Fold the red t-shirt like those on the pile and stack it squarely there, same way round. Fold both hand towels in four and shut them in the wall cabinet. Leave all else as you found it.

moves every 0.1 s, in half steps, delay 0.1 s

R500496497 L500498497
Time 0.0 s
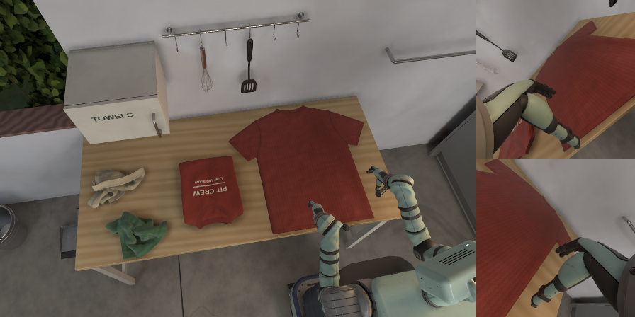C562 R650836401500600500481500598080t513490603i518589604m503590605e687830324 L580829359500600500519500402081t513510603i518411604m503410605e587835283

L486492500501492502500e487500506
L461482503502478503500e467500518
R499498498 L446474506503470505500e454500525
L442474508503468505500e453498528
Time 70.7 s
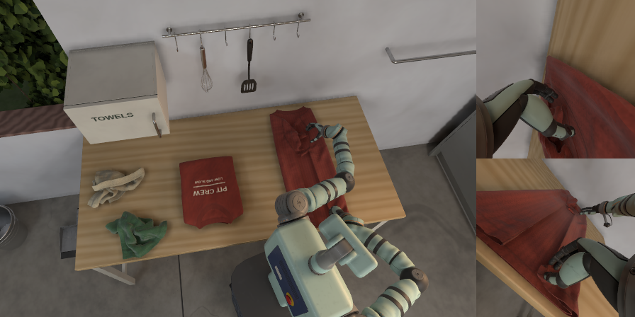C562 R611875372500600500484500599014t513526604i518553605m503553605e656807292 L597873485449586492516500401060t513497604i518424605m504424605e611820393

R499498471 L538496498
R498498472 L537496497500500500500
R498494477 L532490497e496486515
R500480486 L520474498501500492500
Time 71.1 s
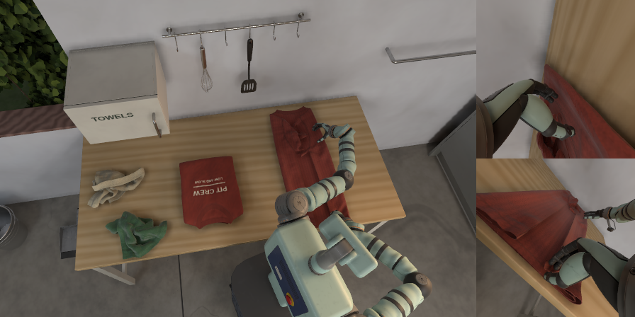C562 R612875366500600500484500599014t513526604i518553605m503553605e659808287 L606873485448585491516500401060t513497604i518424605m504424605e610818395

R499468491 L512458499503500483500
R497462492 L506452498503500481500
R497462492 L506452498503500481500
R498464494 L506454498503500483500
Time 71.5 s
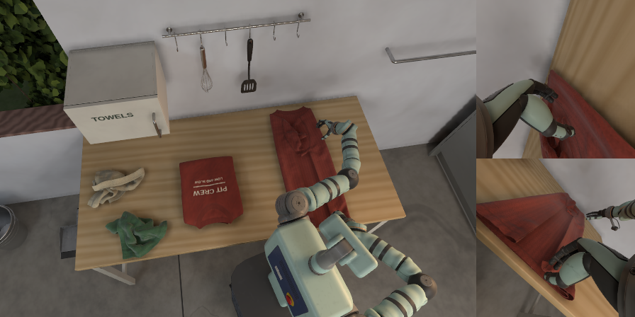C562 R611868364500600500484500599014t513526604i518553605m503553605e660802286 L609864485460592493516500401060t513497604i518424605m504424605e614811393

R498470497 L506462498502500486500
R499482498 L503478498
hold
hold
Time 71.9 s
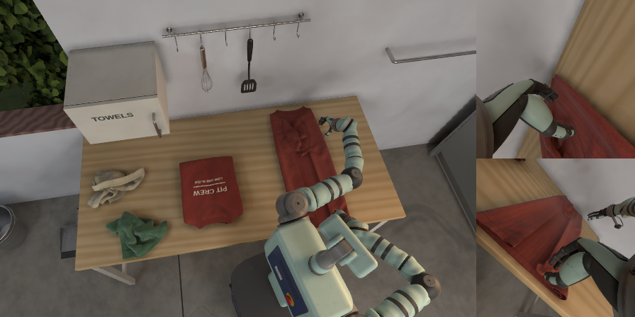C562 R611864364500600500484500599014t513526604i518553605m503553605e660799286 L610859485466594494516500401060t513497604i518424605m504424605e616808392

L461500496t500498500i500502500m500502500
L425502494t500497500i500503500m500503500
L412502493t500494500i500504500m500502500e500496500
L411504494t500484500i500509500m500505500
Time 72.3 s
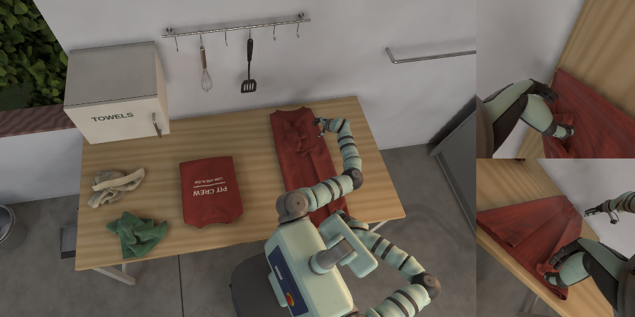C562 R611864364500600500484500599014t513526604i518553605m503553605e660799286 L597861485466594494516500401055t513494604i518427605m504426605e616808391

L412504493500500500500t500498500i500501500m500501500
L415504493t500490500i500508500m500505500
L415504493t500504500i500500501m500503500
L413508494i500501500
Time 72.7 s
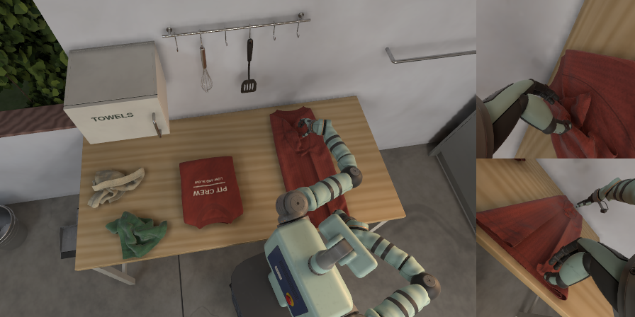C562 R611864364500600500484500599014t513526604i518553605m503553605e660799286 L578862484466594494516500401041t513486605i518433606m504431605e615807394

L418520491i500498500
L430532490
L458532493t500501500
L485524496e493514505
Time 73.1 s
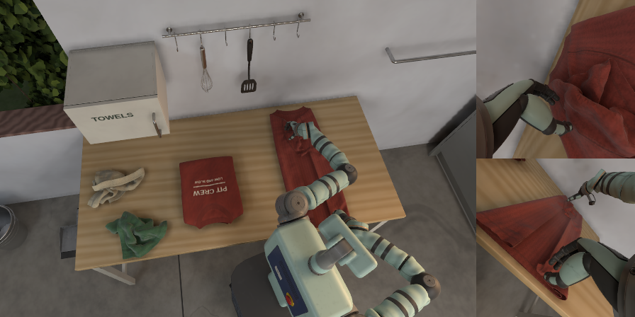C562 R611864364500600500484500599014t513526604i518553605m503553605e660799286 L565868483466594494516500401046t513490605i518432606m504431605e612810397

L498520497
L502518496
L513512498501500502500
L524502500501500504500
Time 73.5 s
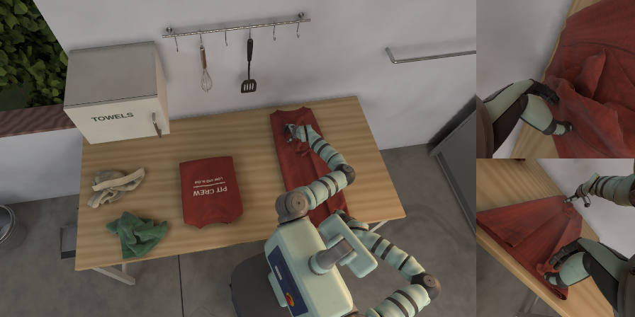C562 R611864364500600500484500599014t513526604i518553605m503553605e660799286 L564873483466594494516500401046t513490605i518432606m504431605e611813398

L529498499499500506500
L529498499499500506500
L529498499499500506500
L529498499499500506500
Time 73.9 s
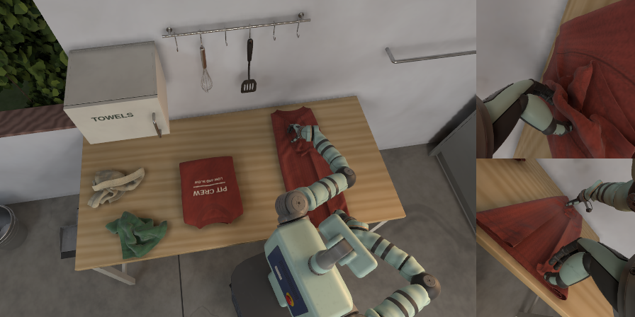C562 R611864364500600500484500599014t513526604i518553605m503553605e660799286 L572874483461592494516500401046t513490605i518432606m504431605e612815395

L530498501499500506500
L530498501499500506500
L529498499
L529496499
